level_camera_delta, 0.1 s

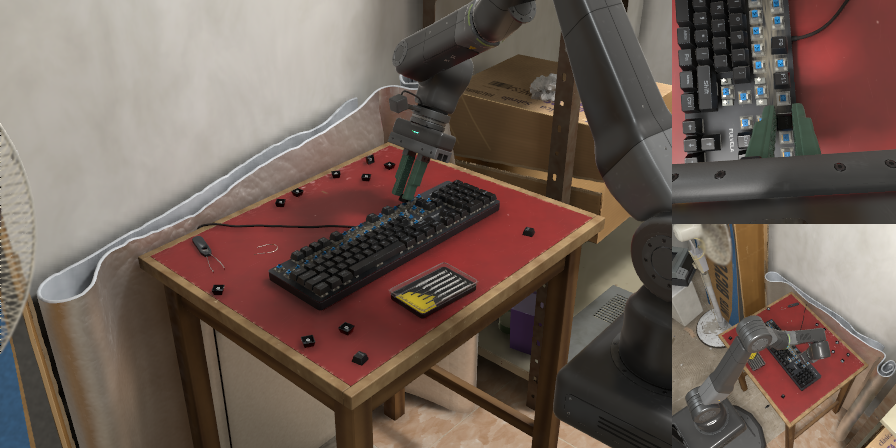R 91 658 1272, -36 87 -32, -67 -1 74, 15. Base. Camera 710, -2 49 87, 100 5 0

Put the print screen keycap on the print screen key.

R500505500500500500498 B500500500
